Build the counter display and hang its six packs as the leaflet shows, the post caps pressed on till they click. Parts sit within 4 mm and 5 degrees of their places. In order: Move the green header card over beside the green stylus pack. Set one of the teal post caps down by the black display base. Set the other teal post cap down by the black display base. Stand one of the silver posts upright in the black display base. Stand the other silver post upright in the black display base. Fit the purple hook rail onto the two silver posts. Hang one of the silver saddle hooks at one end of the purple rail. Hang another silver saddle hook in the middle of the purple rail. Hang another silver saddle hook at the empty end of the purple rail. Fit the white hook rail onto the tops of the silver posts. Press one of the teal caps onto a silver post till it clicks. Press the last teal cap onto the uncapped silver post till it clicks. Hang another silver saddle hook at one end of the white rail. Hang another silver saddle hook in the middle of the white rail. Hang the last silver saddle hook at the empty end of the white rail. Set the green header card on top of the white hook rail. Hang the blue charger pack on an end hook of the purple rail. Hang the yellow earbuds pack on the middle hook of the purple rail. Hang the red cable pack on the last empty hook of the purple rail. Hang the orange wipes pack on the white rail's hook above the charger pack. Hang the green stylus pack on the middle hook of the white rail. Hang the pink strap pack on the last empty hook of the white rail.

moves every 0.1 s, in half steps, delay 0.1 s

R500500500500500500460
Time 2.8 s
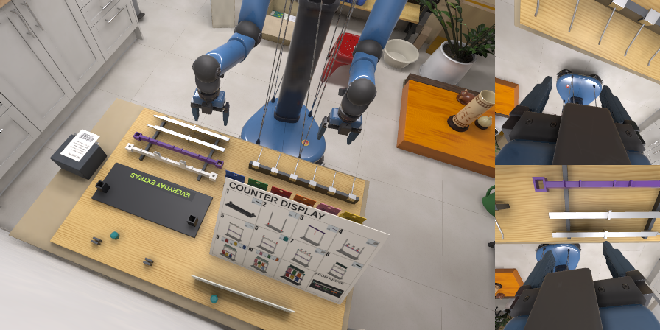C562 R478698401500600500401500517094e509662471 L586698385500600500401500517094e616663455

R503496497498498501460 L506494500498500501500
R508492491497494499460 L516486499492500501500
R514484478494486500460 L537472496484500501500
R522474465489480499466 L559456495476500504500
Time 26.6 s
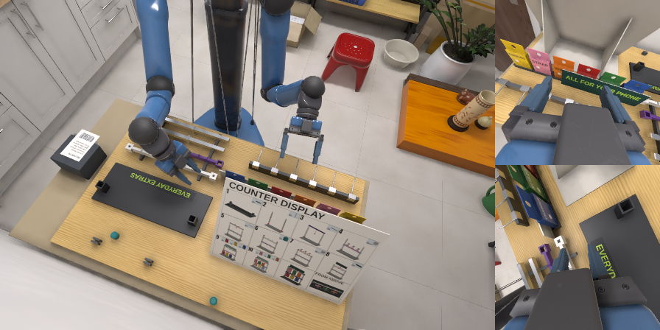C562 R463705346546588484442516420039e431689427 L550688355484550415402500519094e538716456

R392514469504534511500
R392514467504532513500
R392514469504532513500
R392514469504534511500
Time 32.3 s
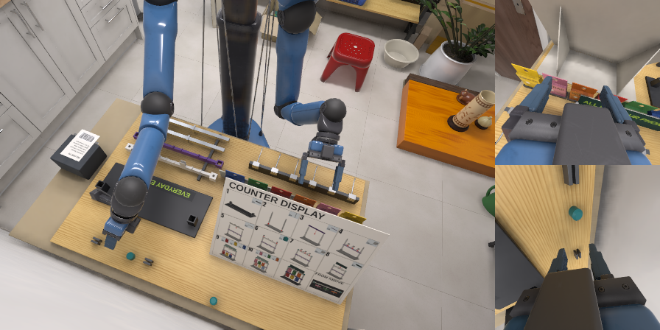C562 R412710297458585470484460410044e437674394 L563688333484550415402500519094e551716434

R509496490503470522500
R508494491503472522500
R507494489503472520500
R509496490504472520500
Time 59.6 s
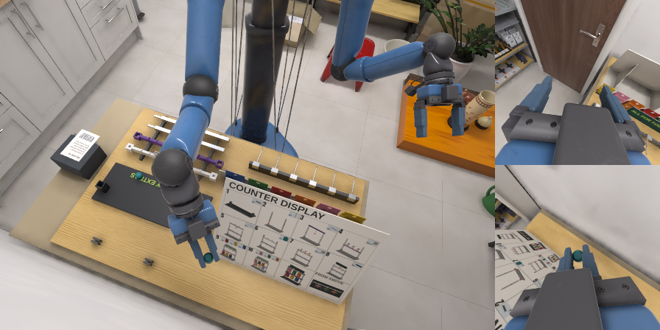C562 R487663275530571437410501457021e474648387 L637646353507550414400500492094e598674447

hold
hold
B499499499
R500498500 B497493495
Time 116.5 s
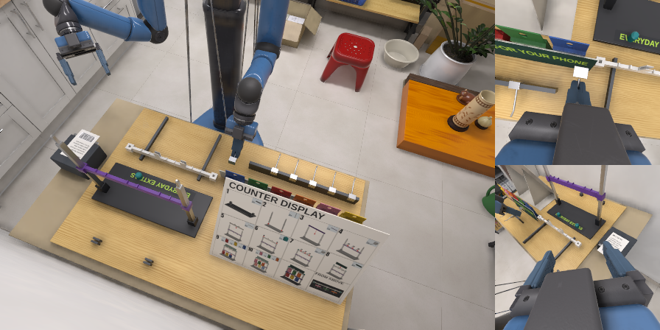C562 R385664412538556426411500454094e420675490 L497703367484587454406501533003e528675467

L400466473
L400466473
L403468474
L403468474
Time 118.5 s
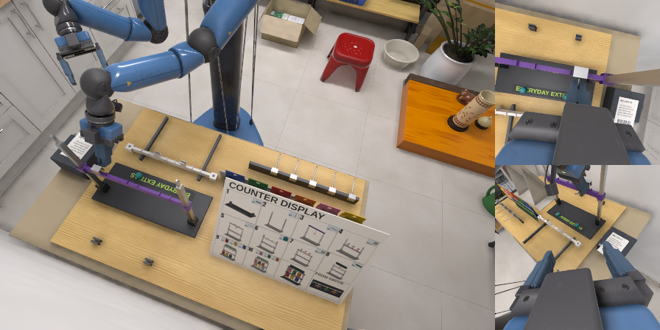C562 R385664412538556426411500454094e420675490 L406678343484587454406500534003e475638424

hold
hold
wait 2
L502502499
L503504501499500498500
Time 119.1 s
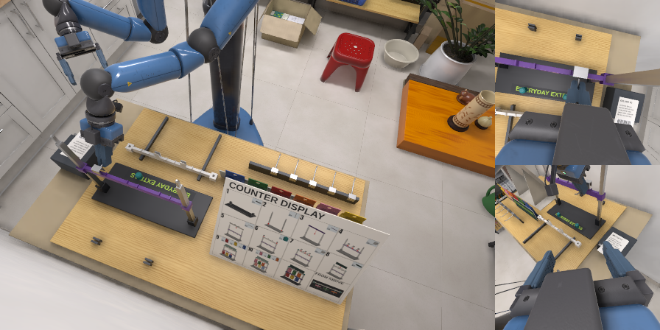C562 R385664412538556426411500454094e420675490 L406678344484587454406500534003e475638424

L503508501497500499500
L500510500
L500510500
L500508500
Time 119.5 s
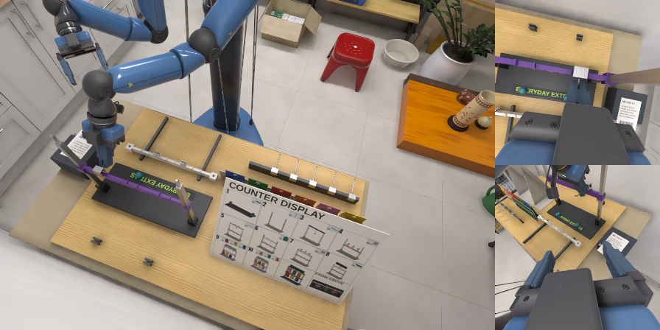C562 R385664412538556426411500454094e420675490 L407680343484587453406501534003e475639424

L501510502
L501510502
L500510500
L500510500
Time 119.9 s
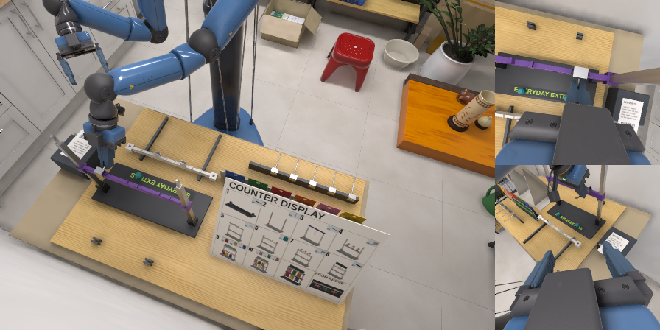C562 R385664412538556426411500454094e420675490 L407682344484587453406501534003e475639424

L500508500
L500506500
L500506500
L501506502
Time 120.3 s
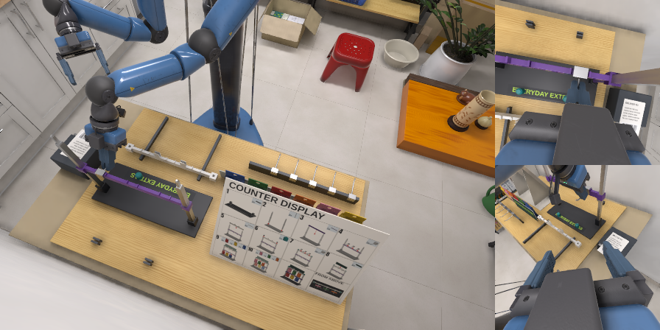C562 R385664412538556426411500454094e420675490 L407684343484587453406501534003e475639424

hold
hold
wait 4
L500500500500500500517
hold
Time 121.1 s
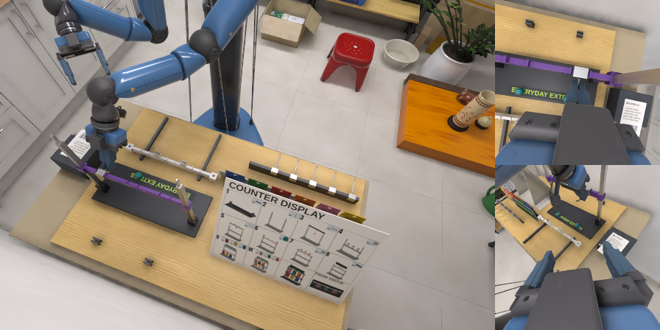C562 R385664412538556426411500454094e420675490 L407685344484587453406501534003e475640424

hold
hold
hold
hold
L501494504
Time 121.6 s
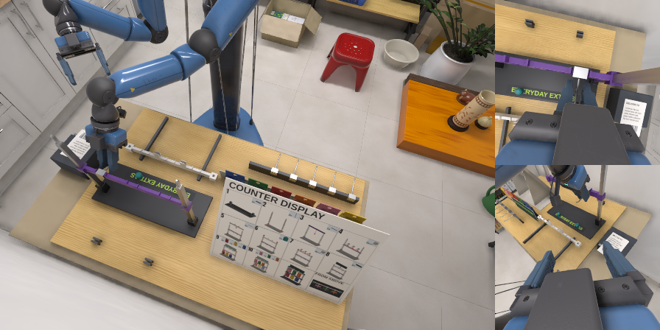C562 R385664412538556426411500454094e420675490 L407685344484587453406501534020e475640424

L503482509
L506468517
L510454522
L521458525500500500506
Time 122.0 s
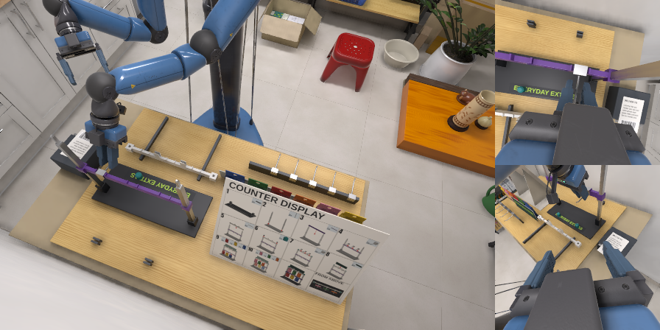C562 R385664411538556426411500454094e420675490 L407682346484587453406501534020e476641426

L537476523
L560496520
L580512519
L593522519
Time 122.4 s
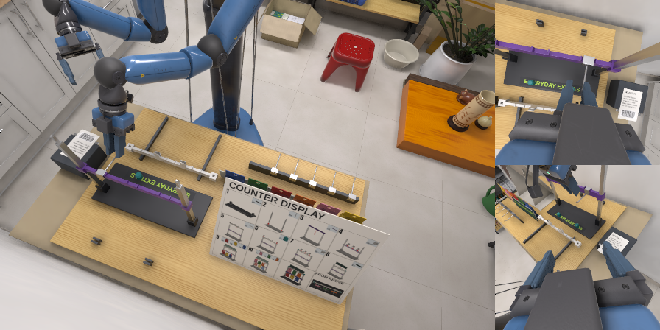C562 R385664412538556426411500454094e420675490 L415676351484587453406500534024e482649429

L599524519
L600524521
L598526522
L597524520
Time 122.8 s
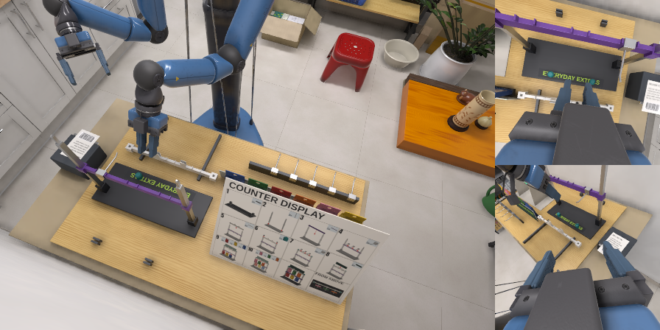C562 R385664412538556426411500454094e420675490 L437681355483587453406500534026e496661437

L600524521
L600526521
L597526520
L599524519
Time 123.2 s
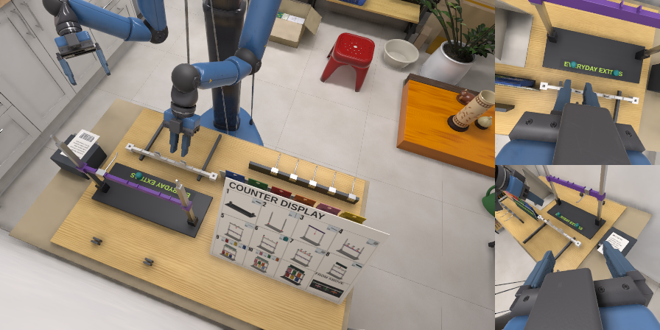C562 R385664412538556426411500454094e420675490 L459686359483587453406500534026e510669446

L598524522
L598524522
L597524520
L597524520502500499500
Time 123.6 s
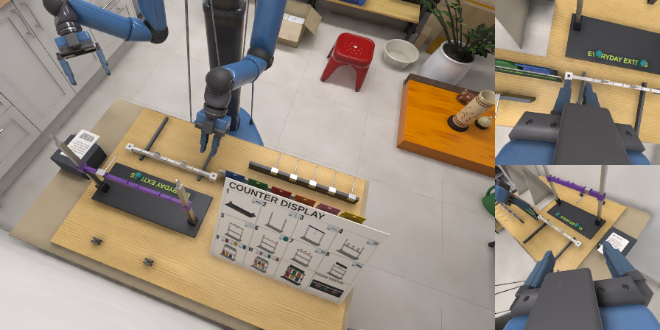C562 R385664412538556426411500454094e420675490 L481692363484587453406500534026e522674457

L598524522
L600524521
L597524520
L598524522
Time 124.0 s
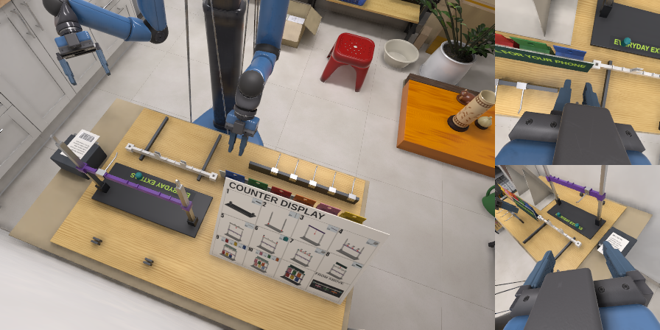C562 R385664412538556426411500454094e420675490 L503697367483587454406500534026e528675467

L598524522
L597524520
L596524521
L583526514500500500500
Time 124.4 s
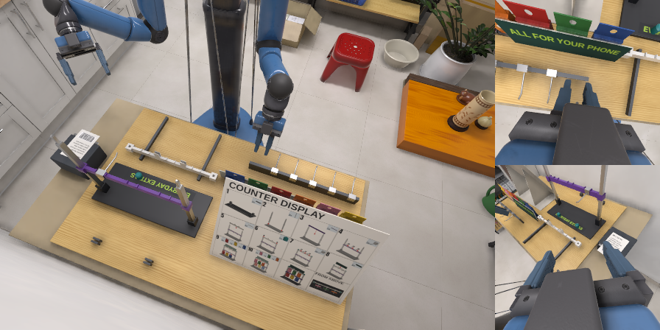C562 R385664412538556426411500454094e420675490 L525702372483587454406500534026e529675475

L561530505
L537532496
L514528491
L501520491
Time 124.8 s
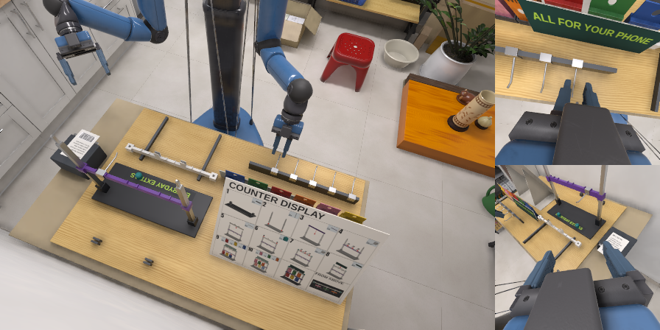C562 R385664412538556426411500454094e420675490 L539709373483587454406500534026e529675475

hold
hold
hold
L500500500
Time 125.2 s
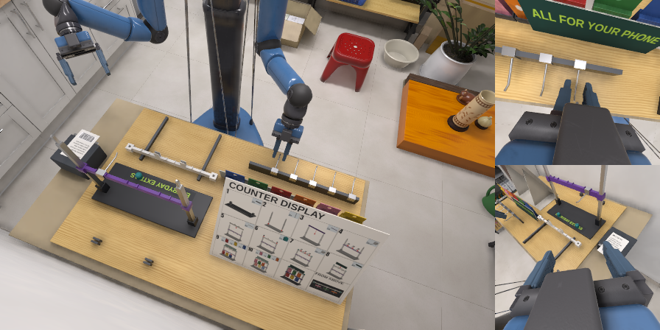C562 R385664412538556426411500454094e420675490 L539711372483587454406500534026e529675475

hold
hold
L498508494
L497518491
L496526487
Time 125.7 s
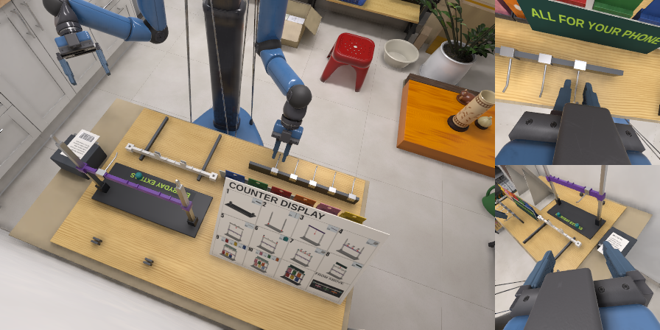C562 R385664412538556426411500454094e420675490 L539713371483587454406500534026e529675474

L494532483
L494530483
L496522487
L498510494
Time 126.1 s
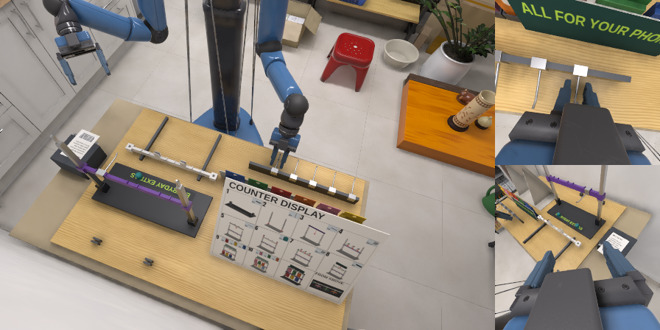C562 R385664412538556426411500454094e420675490 L537719368483587454406500534026e529675472

L500502500
hold
L501500502500500500474
hold
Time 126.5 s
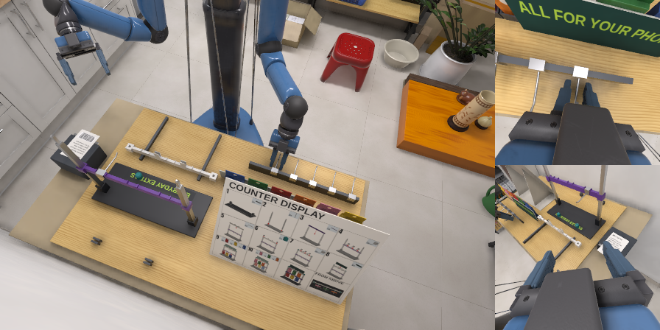C562 R385664412538556426411500454094e420675490 L537720367483587454406500534026e529675472

hold
hold
hold
hold
hold
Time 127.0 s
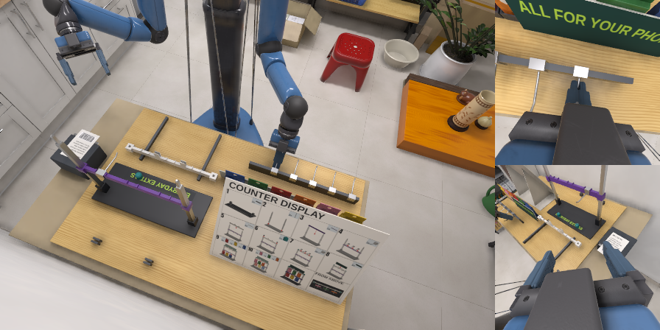C562 R385664412538556426411500454094e420675490 L537720367483587454406500534003e529675472

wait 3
L500486500
L500472500
L497460499
L491454499
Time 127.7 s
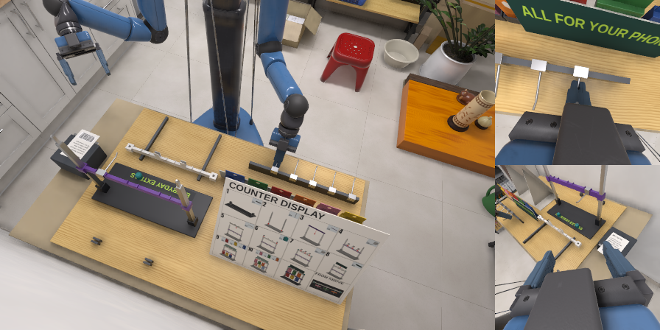C562 R385664412538556426411500454094e420675490 L537717367483587454406500534003e529675472

L470452491
L448454484
L429454477
L415454474498500501500
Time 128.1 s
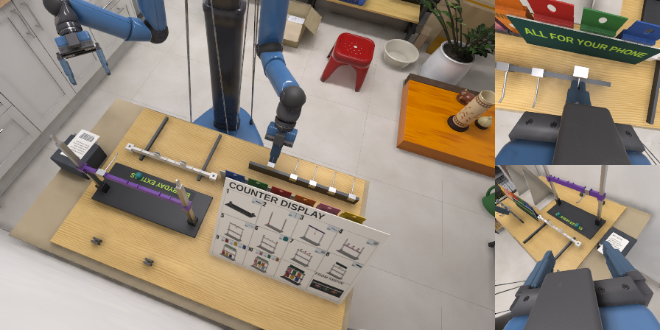C562 R385664412538556426411500454094e420675490 L531707366483587454406500534003e530675469

L410456471
L410456471
L409458474
L406462472
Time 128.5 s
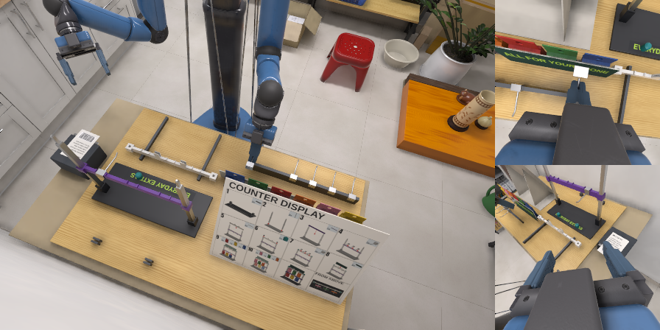C562 R385664412538556426411500454094e420675490 L512697360484587453406501534003e528675462

L406466472
L410468471
L422472476
L437478481
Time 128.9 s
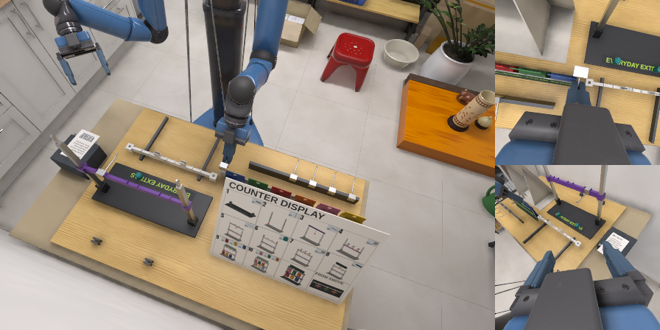C562 R385664412538556426411500454094e420675490 L491690354484587453406500534003e522672451

L449484486500500500500
L453486486
L441482482
L422476476
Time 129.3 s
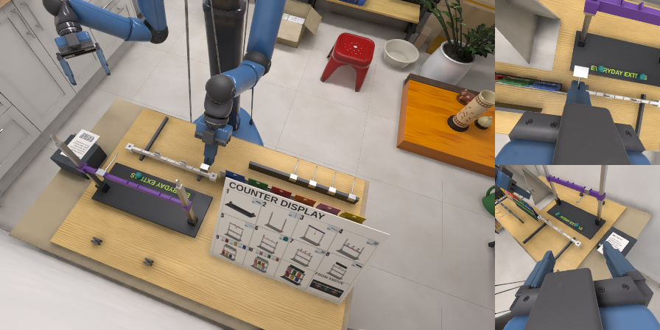C562 R385664412538556426411500454094e420675490 L478686350484587453406501534003e516670444

L409474469502502499500
L405474469
L403474469500500500500
L403476469
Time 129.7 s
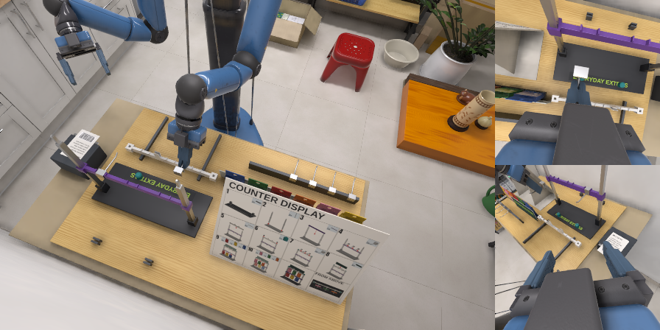C562 R385664412538556426411500454094e420675490 L459681344484588455406501534003e506663433

L408476470
L412478471
L427488476
L446500482
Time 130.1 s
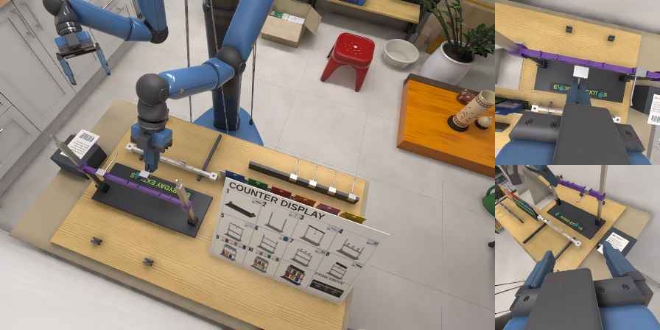C562 R385664412538556426411500454094e420675490 L438676338484588454406501534003e493652425

L471512489501498502500
L490520495
L500516500
L501504502
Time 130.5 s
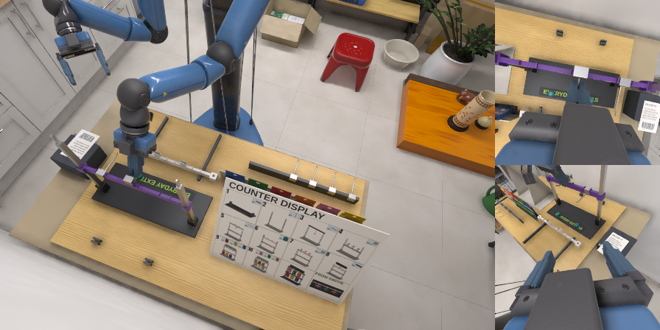C562 R385664412538556426411500454094e420675490 L430678335484588455406500533003e488648422

hold
hold
hold
hold
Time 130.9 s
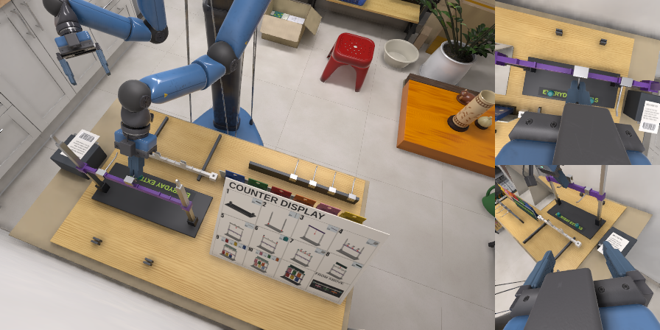C562 R385664412538556426411500454094e420675490 L430679336484588455406500533003e488648422

hold
L502502499
L502506499498500501500
L500508500
L500508500
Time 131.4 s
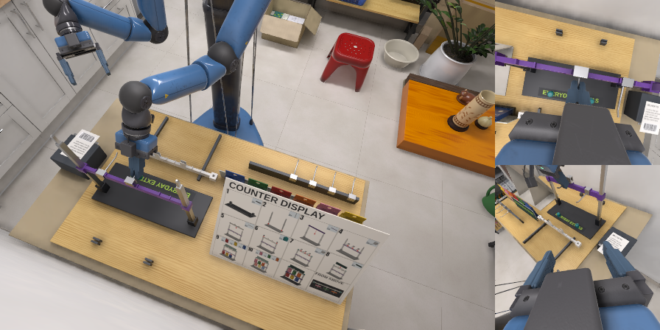C562 R385664412538556426411500454094e420675490 L430680335484587454406500533003e488648422

L500510500
L500510500
L500510500
L500508500
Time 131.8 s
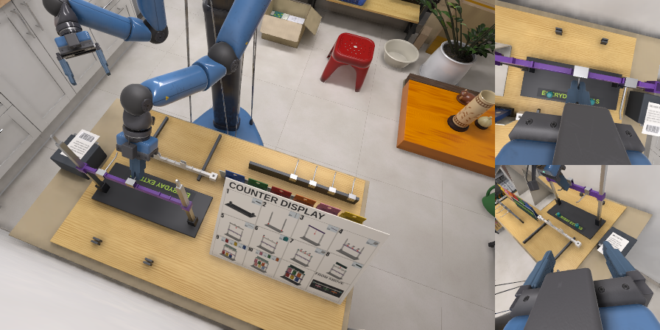C562 R385664412538556426411500454094e420675490 L430682335484587454406500533003e489649423

L501508502
L501510502
L500510500
L500506500
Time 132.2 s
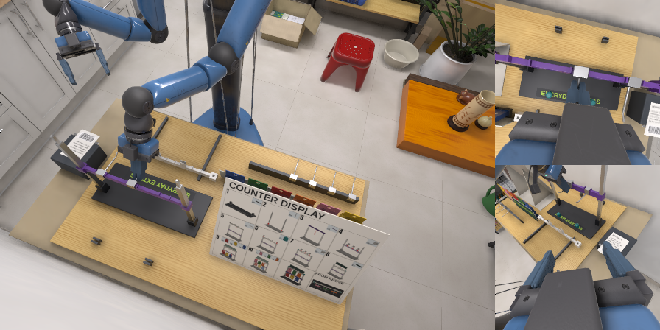C562 R385664412538556426411500454094e420675490 L430684335484587454406500533003e489649423

L500504500
L500504500
L500504500
hold
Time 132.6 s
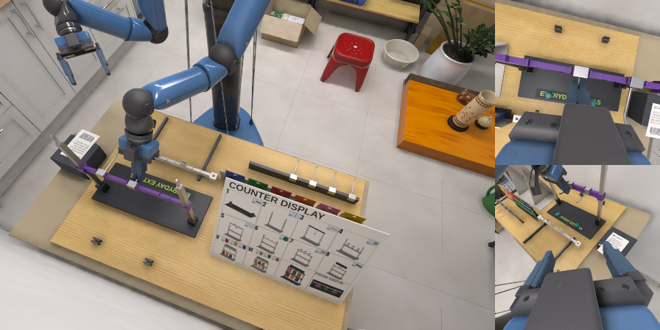C562 R385664412538556426411500454094e420675490 L430685335484587454406500533003e489649423

hold
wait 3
L500500500499500498517
hold
hold
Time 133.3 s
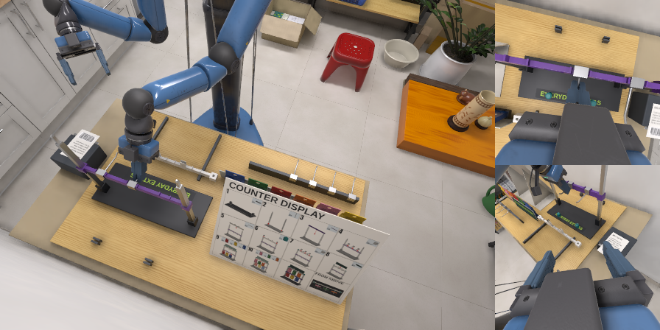C562 R385664412538556426411500454094e420675490 L430685335484587453406501533003e489649424

hold
L500500500
hold
L501492504
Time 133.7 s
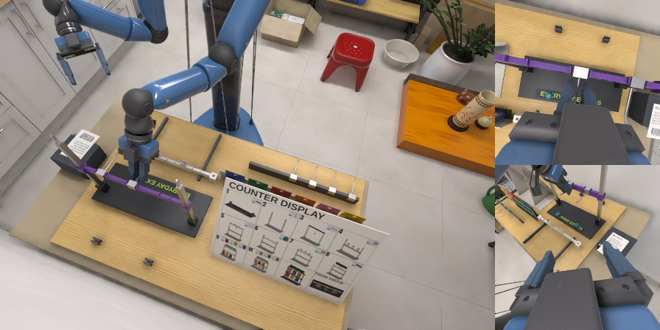C562 R385664412538556426411500454094e420675490 L430686335485587453406501533020e489649424

L503480509501500502500
L506468517
L512456523
L523460526500500500506
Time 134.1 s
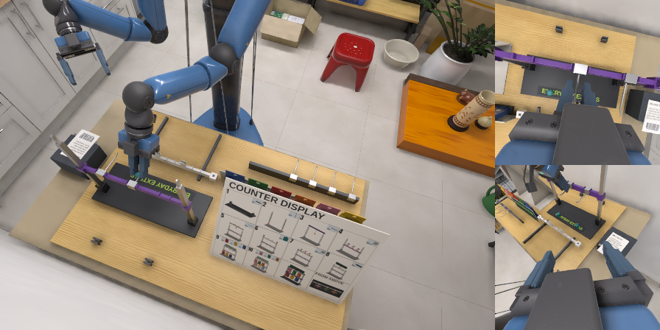C562 R385664412538556426411500454094e420675490 L431680338484587454406500533020e489650424

L542478524
L565500523
L584514522
L597522524
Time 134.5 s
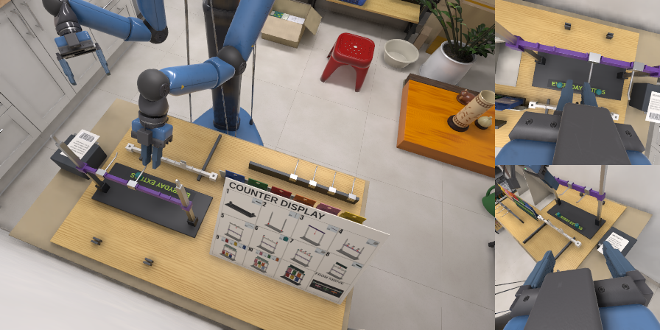C562 R385664412538556426411500454094e420675490 L442677343484587454406500533022e495656428

L601526525
L601528525
L599526524
L599526524
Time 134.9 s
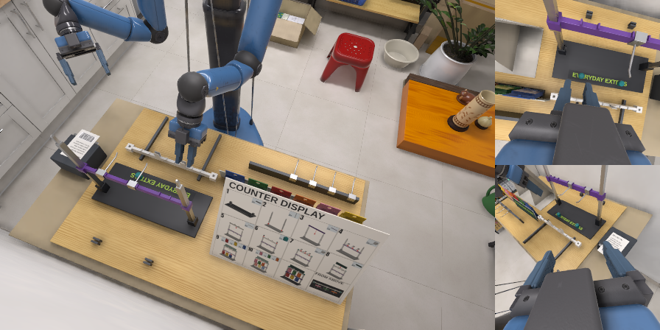C562 R385664412538556426411500454094e420675490 L465683348483587454406500533026e508665437

L601526525
L601526525
L601526525499502498500
L601526523
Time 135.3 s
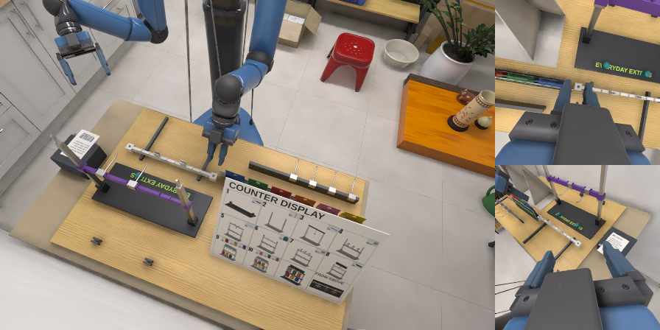C562 R385664412538556426411500454094e420675490 L487688353483587454406500534026e520671447

L599526524
L599524524
L599524526
L601526525
